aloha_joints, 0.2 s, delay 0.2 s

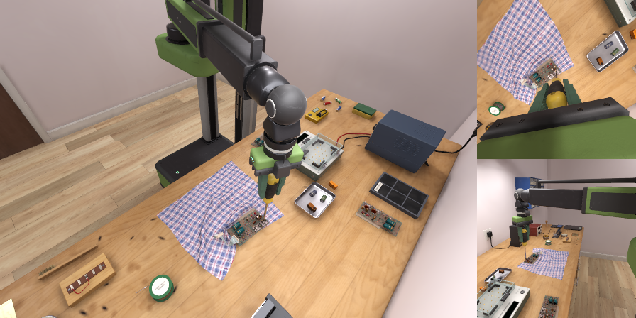R joints -69 262 0 -90 8, 326 732 163, 1 0 -100, -88 47 0, 33. Torso joints 679. Camera 654 931 646, -51 -49 -70, -71 70 3
[-1.212, 0.262, -0.005, -1.567, 0.133, 0.30, 0.679]

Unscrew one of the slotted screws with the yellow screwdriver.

[-1.208, 0.265, 0.000, -1.575, -0.855, 0.00, 0.678]
